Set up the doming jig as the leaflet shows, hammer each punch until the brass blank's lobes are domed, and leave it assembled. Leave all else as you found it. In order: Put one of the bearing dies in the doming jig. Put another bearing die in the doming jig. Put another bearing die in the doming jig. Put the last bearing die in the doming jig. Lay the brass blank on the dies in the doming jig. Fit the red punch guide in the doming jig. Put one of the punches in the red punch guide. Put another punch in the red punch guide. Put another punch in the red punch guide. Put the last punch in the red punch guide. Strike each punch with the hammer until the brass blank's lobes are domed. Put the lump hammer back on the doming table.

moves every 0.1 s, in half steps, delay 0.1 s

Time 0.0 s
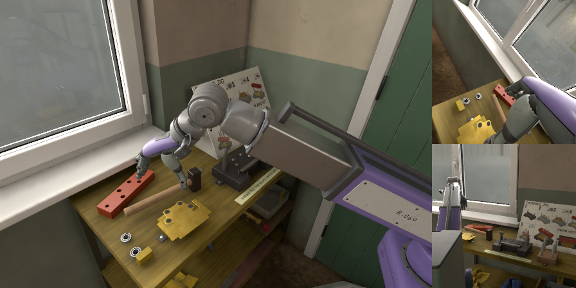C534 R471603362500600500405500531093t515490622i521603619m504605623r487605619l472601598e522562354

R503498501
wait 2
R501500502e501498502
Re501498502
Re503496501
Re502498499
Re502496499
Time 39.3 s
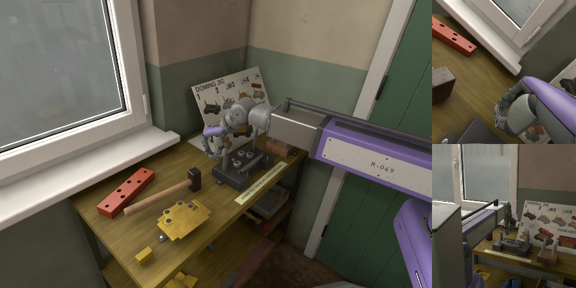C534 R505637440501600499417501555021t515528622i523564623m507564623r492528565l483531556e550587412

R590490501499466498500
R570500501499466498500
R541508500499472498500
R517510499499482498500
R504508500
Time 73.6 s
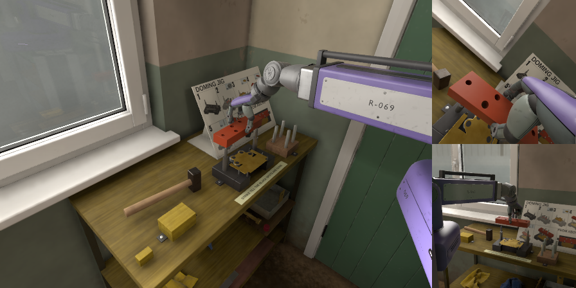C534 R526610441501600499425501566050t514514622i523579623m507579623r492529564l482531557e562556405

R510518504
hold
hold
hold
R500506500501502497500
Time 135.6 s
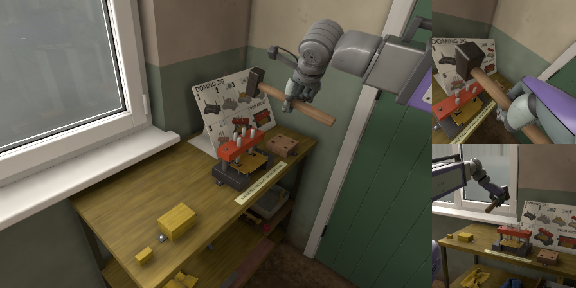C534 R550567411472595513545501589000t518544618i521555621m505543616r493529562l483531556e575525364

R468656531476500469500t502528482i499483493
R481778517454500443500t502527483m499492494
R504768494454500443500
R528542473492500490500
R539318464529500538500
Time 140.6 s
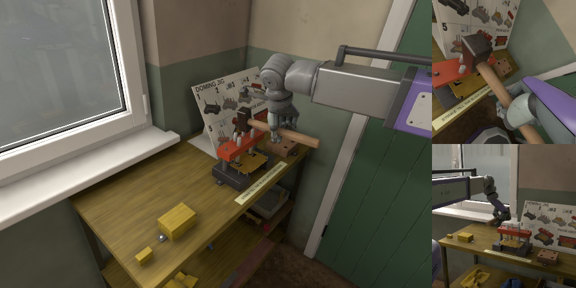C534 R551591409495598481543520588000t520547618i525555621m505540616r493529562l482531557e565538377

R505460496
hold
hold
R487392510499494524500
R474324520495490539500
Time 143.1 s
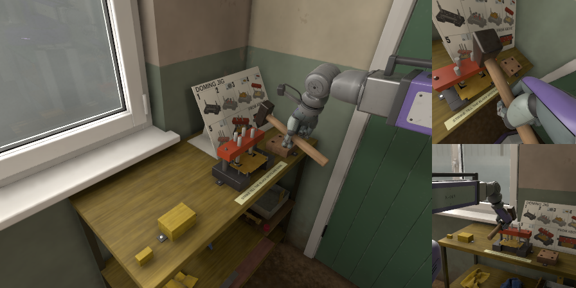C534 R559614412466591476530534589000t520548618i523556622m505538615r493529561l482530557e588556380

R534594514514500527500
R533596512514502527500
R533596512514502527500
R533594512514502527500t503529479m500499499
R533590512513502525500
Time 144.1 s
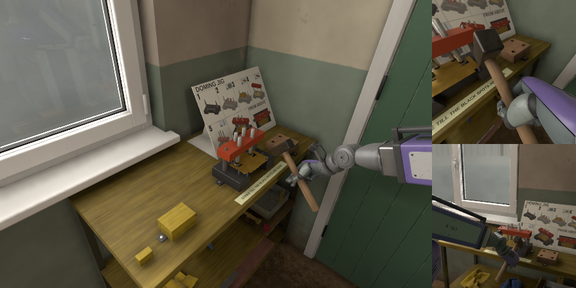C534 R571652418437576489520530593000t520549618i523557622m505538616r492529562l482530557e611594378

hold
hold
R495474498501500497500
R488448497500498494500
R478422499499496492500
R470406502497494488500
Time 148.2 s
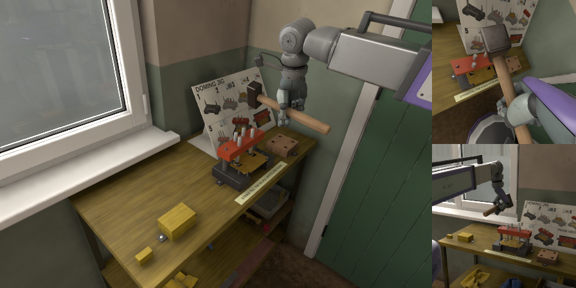C534 R550587407496588452527547584000t519550618i524556622m504534613r492528561l482530557e567532389

R467524464496500502500
R452540449491500499500
R442554440488500498500
R442564440486500497500
R445570443487500499500
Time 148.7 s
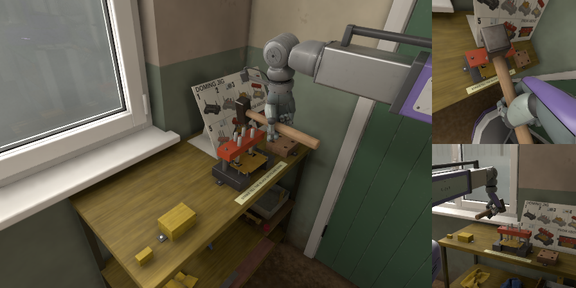C534 R539598395498583445528554579000t519549618i524557622m504534614r492528561l482530557e554543384

R450576447487502499500
R454584452485502500500
R460588462484500498500
R467594468484500498500
R477596475487500499500
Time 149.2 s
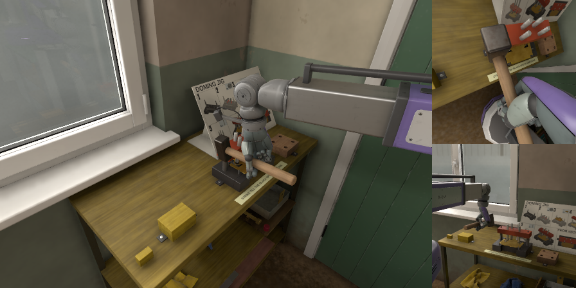C534 R526621382501573432531565570000t519550618i524557622m504534614r492528561l482530557e541564382

R484592483487500499500
R492568492491500499500
R499540498496502502500
R502516499
hold
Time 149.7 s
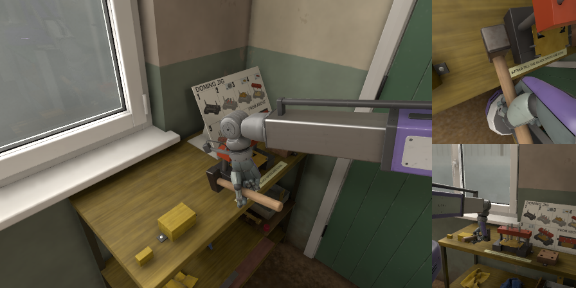C534 R523640378502565424533571562000t519550618i524557622m504534614r492528561l482530557e537580385

hold
R503504501506500504500
R503514501509500505500
R503518501509498505500
R502518499509498505500
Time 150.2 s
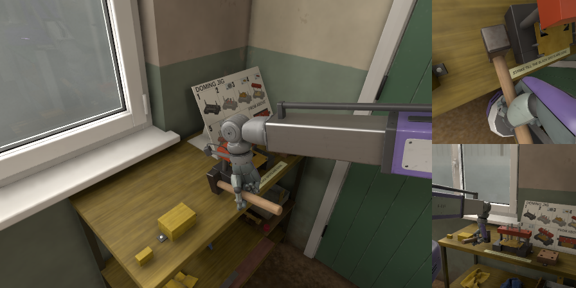C534 R523642378501567426532570564000t519550618i524557622m504534614r492528561l482530557e537582383

R502516499507500506500
R502514499506500504500
R501506502506500504500
hold
hold
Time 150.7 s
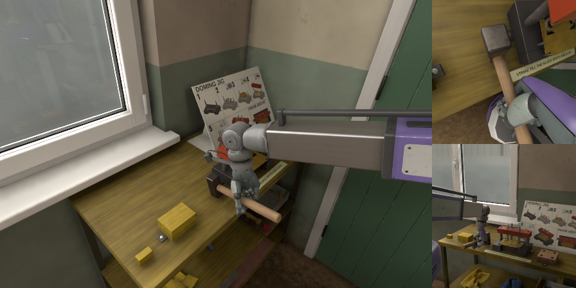C534 R523647379500569428530569566000t519550618i524557622m504534614r492528561l482530557e538585382

hold
R502498499500500500500t501515492i498488496r500500501l501500500
Rt500499500i500499500m500501500r500500501l500500501
Ri500501500r500500499l501500500
Rm500501500r500500499l501500500
Rt499500499i499500500m500501500r500500499
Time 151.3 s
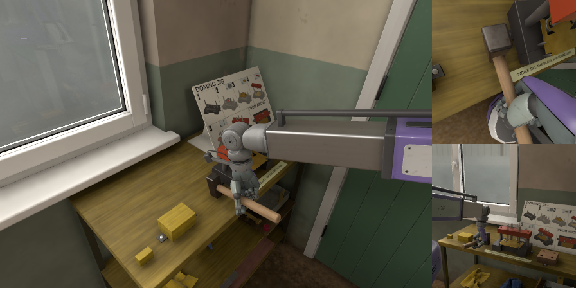C534 R523647378500569428531569566000t520547618i524559622m504535614r492528561l482530557e538585382

Ri499500500m500502500r499500500
Rt499496500i499504501m501506502r500500501l500500501
Rt496487503i500509501m502518506r500499506l500501505
Rt495478503i500513500m502523507r499501510l501500507
Rt495477503i500516500m502522506r499504511l501501507
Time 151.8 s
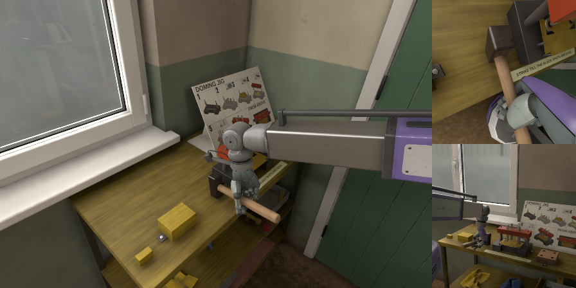C534 R523647378500569428531569566000t519543619i523564623m505542616r493528562l481530558e538585382

Rt498483502i500519498m500522504r499503510
Rt499492501i500515497m500516502l501500505
Ri500507498m499511501r500500505l500502506
Ri500495500
Ri500490501m500502500l500501502
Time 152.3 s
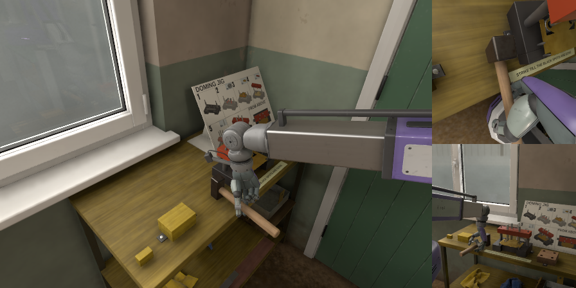C534 R523647378500569428530569566046t515520622i523586621m506574623r492531577l482531568e538585382

Ri500490501l500500502
hold
hold
R504496500506502498500
R504494500514504496500
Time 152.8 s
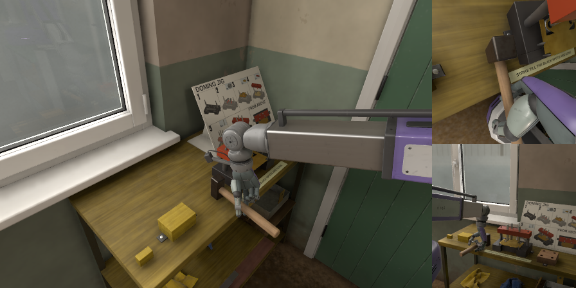C534 R523647379500570428531568566041t515520622i523575622m506575623r492531578l482532570e538585381

R504494500524508494500
R506494500532510493500
R506494500536510492500
R506496498535510490500
R506498498535512490500
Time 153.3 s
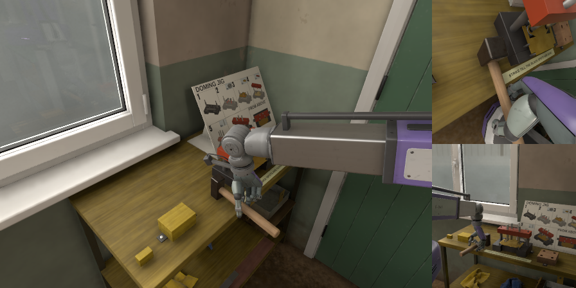C534 R524646379500585448540548578041t515520622i523575622m506575623r492531578l482532570e537582369

R506500500536512492500
R506504500537510491500
R506506498537510489500
R504508498535512490500
R504508498533512490500
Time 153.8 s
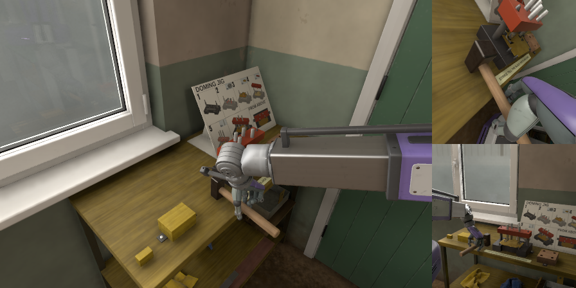C534 R525648380505597478552517584041t515520622i523575622m506575623r492531578l482532570e533587355

R504510498531510491500
R504510498529508492500
R504506500522506495500
R503502501512504497500
hold
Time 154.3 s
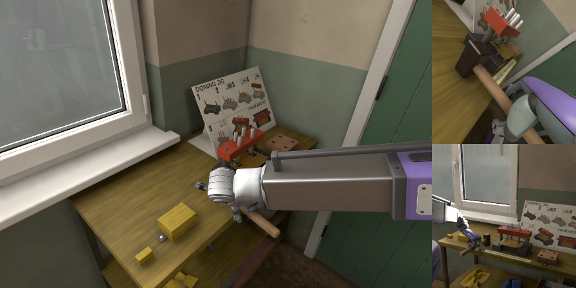C534 R526650381511599501558493581041t515520622i523575622m506575623r492531578l482532570e530593348

R502500499502500499500
R502500499502500499500
hold
hold
Rm500499500
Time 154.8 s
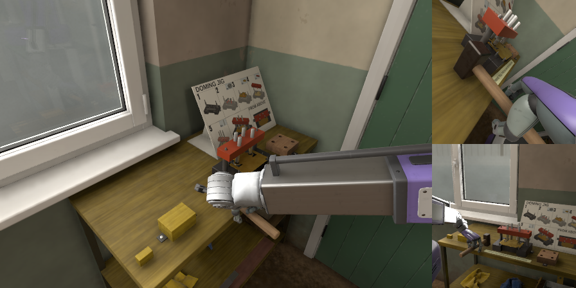C534 R526650381511599503559491580041t515520622i523575622m506575623r492531578l482532570e530594347

Rt500504500i500497500m500495500
hold
Rt500505500m500495500
Rt500504500i500497500m500495500
Rt500504500m500495500
Rt500504500m500495500
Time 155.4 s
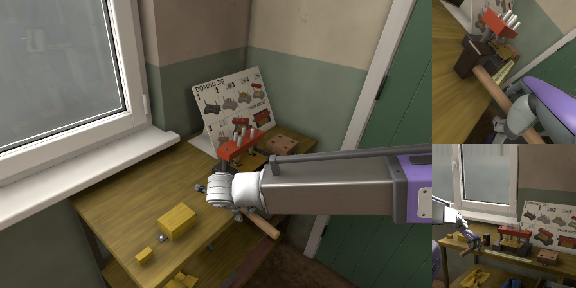C534 R526650381511599503559491580030t515525622i523571622m506568623r492531578l482532570e530594347

Rt500505500i500498500m500495500
Rt500505500m500495500
Rt500505500i500498501m500495500
Rt500505500m500495500
Rt500505500i500496500m500495500
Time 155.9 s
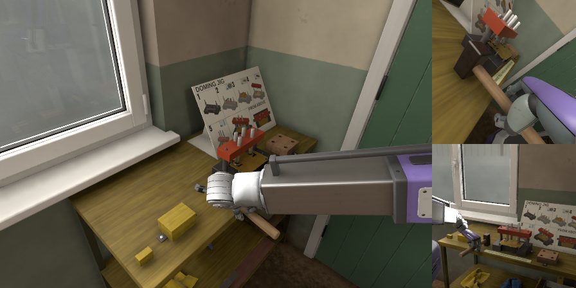C534 R526650381511599503559491580017t515533622i523568623m506560623r492531578l482532570e530594347

Rt500504500i500493499m500495500
Rt500504500i501492499m500495500
Rt500504500m500495500
Rt500504500i500499500m500496500
Rt501514494i498494499m499494497r500500498l501500499
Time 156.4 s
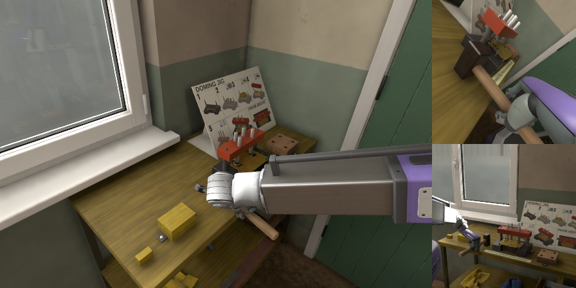C534 R526650381511599503559491580006t515536623i524563623m506552623r492531578l482532570e530594347

Rt504529484i497486496m499488492r500499496l501499497
Rt506538475i496478492m498483488l502499496
Rt505533478i497478492r500499496l502499496
Rt504530481m501488492r500499496l502500496
Rt504529482i499482493r500499496l501500496
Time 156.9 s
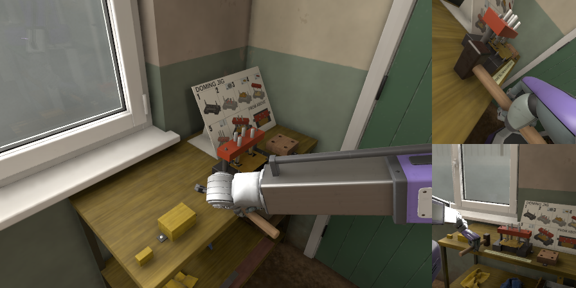C534 R526651381512599503559491580000t517544618i523558622m505547619r492530573l483531565e529594347

Ri497483493r500499496l501499496
R503494501t503529482r500499496l501500496
R503476501501498502500i497484494r500499496l501500497
R504454505500496504500r500499496l501500498
R513430514500492511500t503529483r500500496l500500498
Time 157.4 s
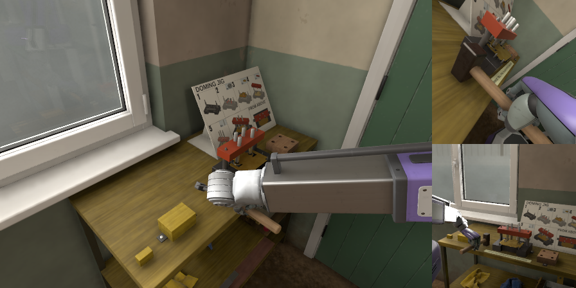C534 R526648381511599503558491581000t516544618i523558621m506547619r492529567l483530559e530592347

R521412528503488516500i497482493m499489494r499500497l500501499
R528398536503488516500
R529398538504490514500
R528402540503492512500i500480493m499490494
R531406543503492512500
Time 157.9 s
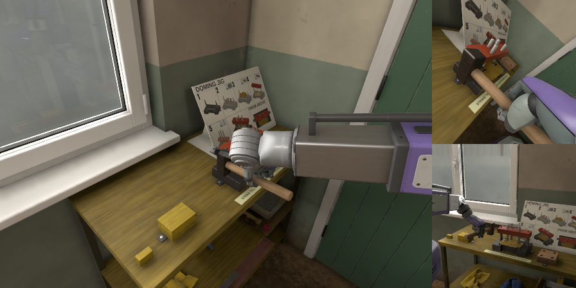C534 R532622390499600503550498586000t516543619i518559622m505546619r492529562l482531556e544568353

R534408549505492511500
R534410549505494511500t502529483i504478492m499492495
R535412552503494512500
R539416555503494512500
R543424560502494510500t500530483m499493496
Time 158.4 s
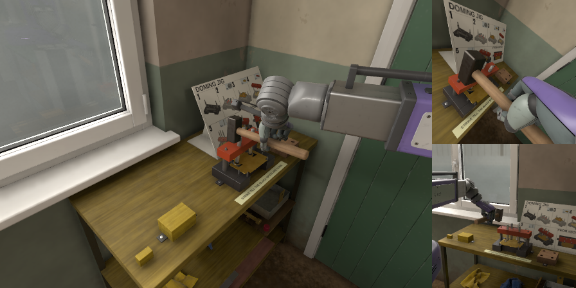C534 R540599403490600503545502590000t517543619i517559622m506545618r492529562l482531556e558548363

R540432559502494510500
R531450548504494509500
R521468530t500530483i503478491
R513484514
R504492505503500503500
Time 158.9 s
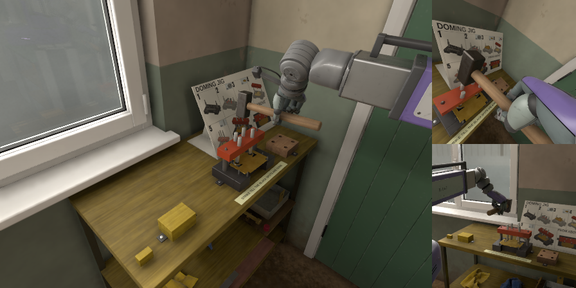C534 R547589414486599502541504591000t516542619i519558622m506545619r492529562l482531556e566540371

R502496499t499530483i500482493m499493496
hold
Rt499530482i498484494
Ri496487495m499494496
hold
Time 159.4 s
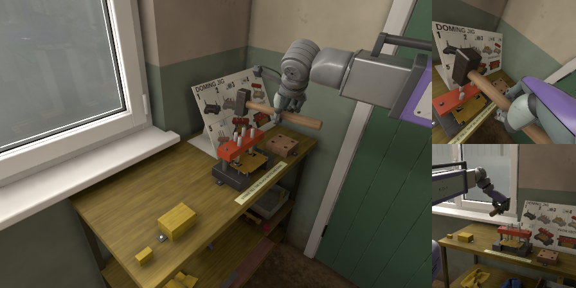C534 R547588414486599503541503591000t516542619i522558622m506546619r492529563l482531557e567539371

R501496497i498483493
hold
R502496499t498529483i499482493
hold
Ri498484494
